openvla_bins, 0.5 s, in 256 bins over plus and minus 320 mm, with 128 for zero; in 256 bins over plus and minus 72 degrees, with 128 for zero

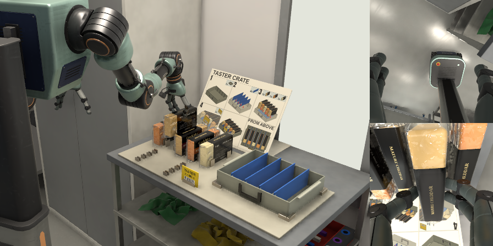R -18 -47 1819, 16 82 54, -72 -28 64, 34, tips 0 -26 145, 12 25 146, -12 25 146. L -465 -61 1849, -1 92 39, 93 15 -33, 126, tips 0 75 145, 12 -74 147, -12 -74 147. Base. Camera 843, 1 -92 -40

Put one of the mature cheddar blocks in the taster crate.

153 119 95 128 128 128 38 128 128 128 128 128 128 128 128 128 128 128 128 128 128 128 255 128 128 128 128 128 128 128 128 128 128 128 128
